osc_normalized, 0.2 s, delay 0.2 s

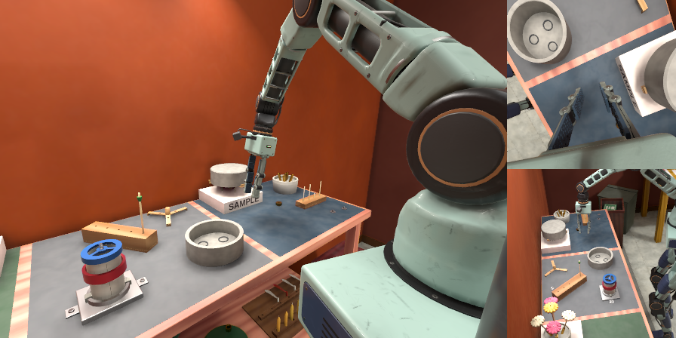R 609 41 115, -1 19 -98, 98 19 2, 39. Base. Camera -116 304 389, 91 -33 -26, -34 -94 1

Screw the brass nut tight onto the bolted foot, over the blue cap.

[0.142, -0.240, -0.045, -0.078, -0.009, 0.160, 0.44, 0.000, 0.000, 0.000]
